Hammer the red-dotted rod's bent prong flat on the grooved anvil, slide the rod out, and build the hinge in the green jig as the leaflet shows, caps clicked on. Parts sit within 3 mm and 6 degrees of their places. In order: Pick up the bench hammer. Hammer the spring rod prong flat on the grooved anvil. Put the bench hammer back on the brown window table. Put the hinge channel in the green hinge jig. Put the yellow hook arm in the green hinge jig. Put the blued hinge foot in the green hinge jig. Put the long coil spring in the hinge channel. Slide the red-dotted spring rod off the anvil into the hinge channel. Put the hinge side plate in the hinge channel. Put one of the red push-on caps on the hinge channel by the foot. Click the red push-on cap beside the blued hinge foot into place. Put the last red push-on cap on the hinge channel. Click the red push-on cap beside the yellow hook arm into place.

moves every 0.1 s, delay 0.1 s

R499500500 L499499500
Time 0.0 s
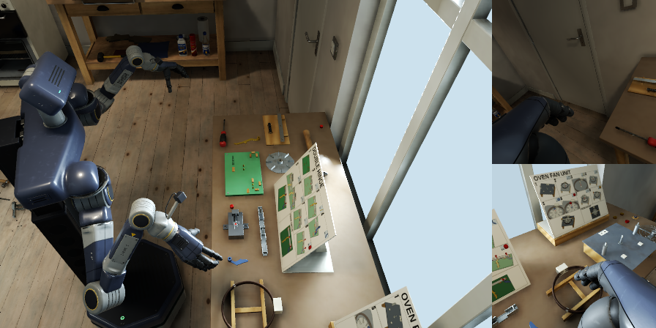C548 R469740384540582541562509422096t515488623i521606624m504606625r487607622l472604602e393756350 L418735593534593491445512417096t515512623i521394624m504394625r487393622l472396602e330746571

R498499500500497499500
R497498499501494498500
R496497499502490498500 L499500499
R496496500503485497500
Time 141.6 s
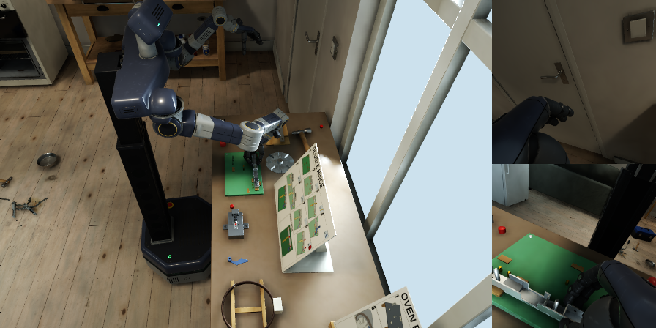C548 R507798524500593464401496488015t516529624i524559624m506558625r490543556l478541551e500723488 L505725656531593483428512432096t515512623i521394624m504394625r487393622l472396602e414736655

R499500498
R499500498
hold
R499500499
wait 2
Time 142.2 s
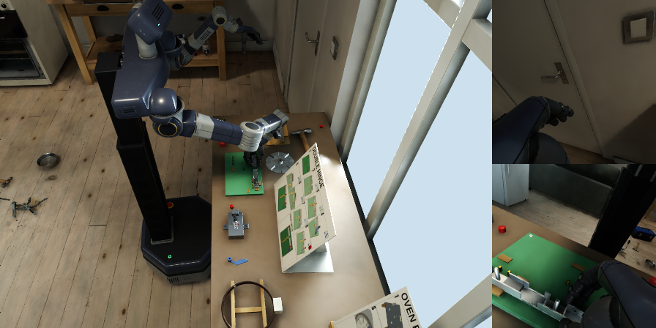C548 R507798524500593464401496488015t516528624i523559624m507558625r490543556l478541551e500723488 L505725656531593483428512432096t515512623i521394624m504394625r487393622l472396602e414736655

Rt500515496i498493498m500494498
Rt500505499i499498499m500498499
Rt500499500i500501500m500501500
Rt500498500i501502500m500502500
Rt500497500i501503500m500503500
Rt500497500i500504500m500504500
Ri500503500m500503500
Rt500501500i500503500m500506500r500500503l501498502
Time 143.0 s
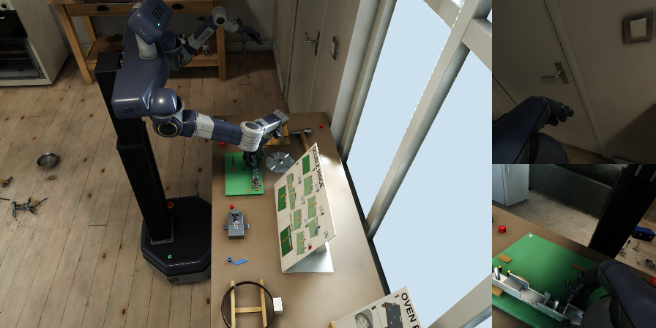C548 R507798524500593464401496488022t515525624i524563624m507561625r490543556l478541551e500723488 L505725657531593483428512432096t515512623i521394624m504394625r487393622l472396602e414736655

Rt500501500i500503500r500500504l501498505
Ri500503501r501496505l501498505
Rr500498505
Rr500500503l500500502
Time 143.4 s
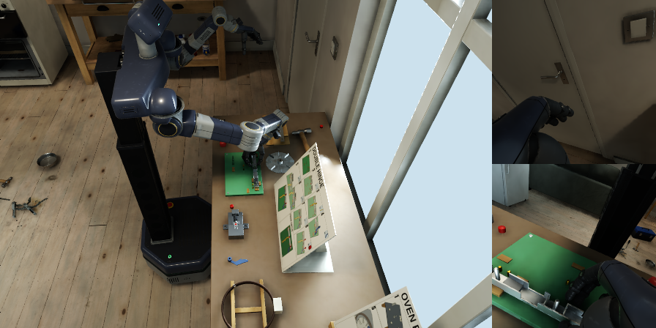C548 R507798524500593464401496488027t516525624i524566625m507567625r490542560l479539555e500723488 L505725656531593483428512432096t515512623i521394624m504394625r487393622l472396602e414736655

Rr500501503l500500502
Rr500500502
Rl500500502 Lr500502500
Rr500499501 Li501500500m501500500r500520501l501508504
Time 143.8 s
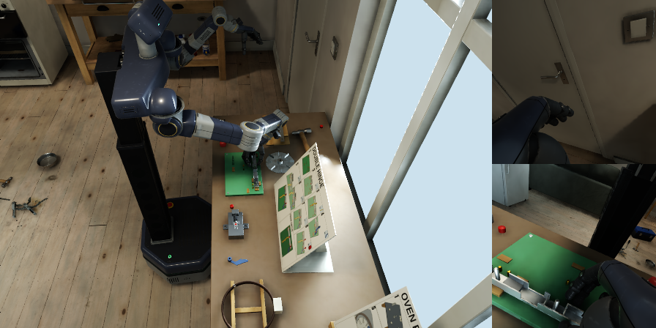C548 R507798524500593464401496488027t516525624i524567625m507567625r490541565l479539558e500723488 L505725656531593483428512432096t515512623i521394624m504394625r487393622l472396602e414736655

Rr500499501 Li502500500r501552487l503537506
Lm502500500r502562458l507561486
Rr500500501 Li502500500r502542447l506554460
Lr502515460l505527455
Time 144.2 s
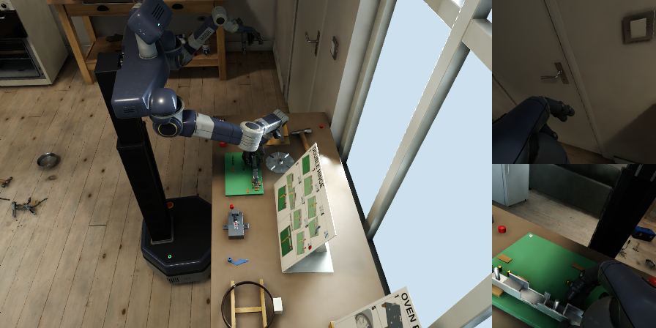C548 R507798524500593464401496488027t516525624i524567625m507567625r490540566l478539559e500723488 L505725656531593483428512432096t515512623i523395624m506394625r489455595l476448600e414736655

Lr501502486l501504473
Lr500500498l500500491
R499498499 L499500497t500496501i500507501m500504500r500500497l500500495
R499488499e503491499 L499506488500503501500t500488501i500515501m500512500
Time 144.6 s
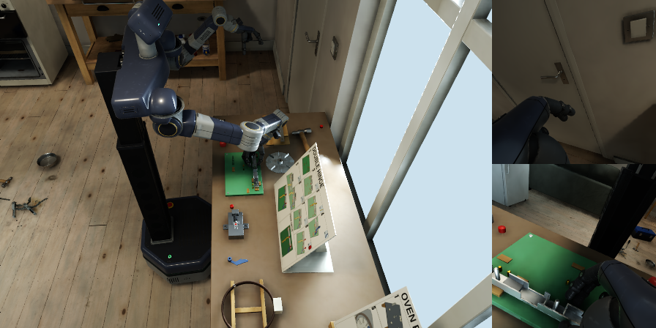C548 R507798524500593464401496488027t516525624i524567625m507567625r490540566l478539559e500723488 L505725656531593483428512432096t515512623i524395624m506394625r490460569l479461563e414736655

R499475498500501500500e505484495 L500513478501507501500t500489501i500514501m500512500
R500465497500502500500e506477493 L501519468502511502500t500487500i500511500m500512500
R500461496499504501500e505472492 L501524460502513503500t500488500i500511500m500512500
R500469492498509501500e504477490 L501527456501515503500t500487500i500511500m500512500
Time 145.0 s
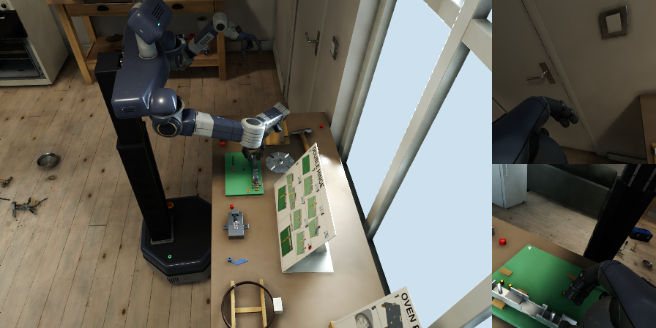C548 R507784523499593464400496491027t516525624i524567625m507567625r490540566l478539559e503713484 L505734643525595481418511443068t515495624i524414626m506410625r490460566l479461560e414742652

R500480488497515501500e502483487 L501528455501515503500t500487500i500511500m500512500
R501489486497518501500e501491486 L501528455502515503500t500489500i500512500m500512500
R501494485497518502500e499499484 L501528455502515503500t500490500i500511500m500512500
R501496485496518502500e497503482 L501528455502515503500t500491500i500506500m500510500
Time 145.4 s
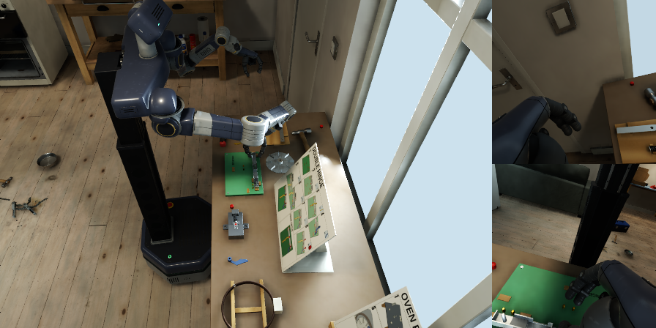C548 R507778518490592461401494512027t516525624i524567625m507567625r490540566l478539559e503708479 L506745626517596479408508461042t515483624i524427626m506424625r490460566l479461560e415747648

R501495485496518501500e496501480 L501528455503515502500t500498500i500504500m500505500
R500495485497518501500e496500479 L501528455503515502500t500497500m500503500
R500495485497518501500e496500480 L501528455502515502500i500502500
R501495485496518501500e496500482 L500528455502515502500t501490498i499505498m500505498r500499498l500499499
